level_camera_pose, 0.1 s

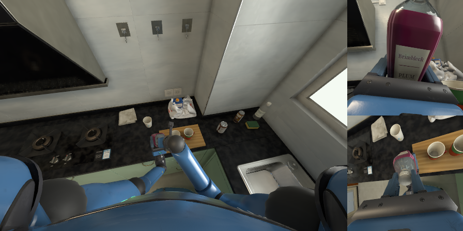R -67 640 299, -34 82 46, 94 26 24, 33. L -116 748 376, -12 -59 80, 93 22 31, 73. Base. Head 2 53. Camera 915, 0 80 61, 100 0 0
R483660325466582546594526524033 L471687344488441580593522531073 B500500500 E500500

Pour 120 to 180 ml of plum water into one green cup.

R483660324466582545592521532027 L471687344488441580593522531070
